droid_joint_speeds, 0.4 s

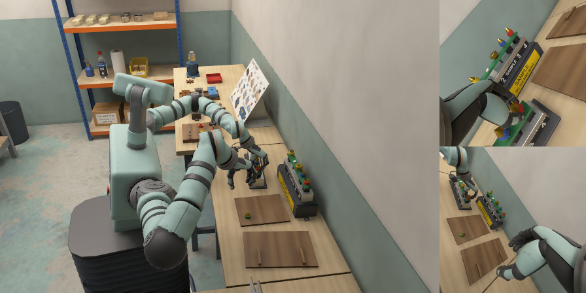R joints 95 114 -38 136 141 -96 74, 348 -272 335, 0 0 -100, 98 17 0, 42, tips 13 12 105, 18 66 105, 3 67 105. L joints 88 55 -74 107 80 -71 72, 553 79 98, 0 1 -100, -89 45 1, 15, tips 13 -26 104, 18 -55 106, 3 -53 105. Torso joints 195. Base. Camera 76 -1029 1002, 22 80 -55, 96 -27 -1

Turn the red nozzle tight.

[0.00, 0.00, 0.00, 0.00, 0.00, 0.00, 0.00, 0.47, 0.000, 0.000, 0.000, 0.000, 0.000, 0.000, 0.000, 0.000, 0.000, -0.23, -0.13, 0.37, -0.71, 1.64, 0.07, -3.23, 0.99, 0.000, 0.000, 0.000, 0.000, 0.000, 0.000, 0.000, 0.000, 0.000, 0.000, 0.000, 0.000, 0.000]
